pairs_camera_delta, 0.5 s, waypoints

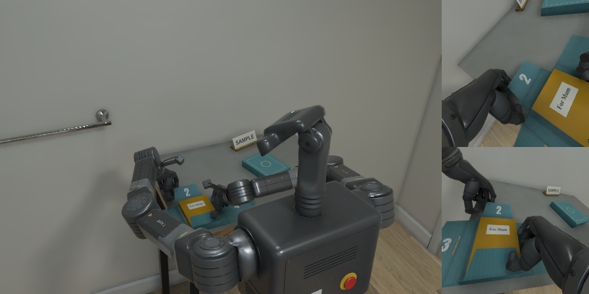R -33 214 1593, -41 73 54, 0 -59 80, 27, tips 16 18 106, 16 76 108, 6 43 74, -10 40 66, -21 39 59. L -166 181 1667, 22 92 31, -16 35 -92, 27, tips 16 -18 107, 16 -76 108, 6 -44 75, -10 -40 66, -21 -39 59. Base. Camera 1073, 3 -84 -55

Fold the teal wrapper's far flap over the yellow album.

R: position x=+1 y=+10 z=+6 rotation rx=+0.8 ry=+0.5 rz=-0.4 grip=+2 thumb thumb_x=-4 thumb_y=-1 thumb_z=+1 index index_x=+0 index_y=-1 index_z=+0 middle middle_x=+0 middle_y=+0 middle_z=+0 ring ring_x=+0 ring_y=+0 ring_z=+1 little little_x=+0 little_y=+0 little_z=+0 | L: position x=+15 y=+13 z=-37 rotation rx=-1.6 ry=+4.2 rz=-7.2 thumb thumb_x=+0 thumb_y=+0 thumb_z=+0 index index_x=+0 index_y=+1 index_z=+0 middle middle_x=+0 middle_y=+1 middle_z=+0 ring ring_x=+1 ring_y=+0 ring_z=+0 little little_x=+0 little_y=+0 little_z=+0 | base forward=+0 left=+0 turn_left=+0.0
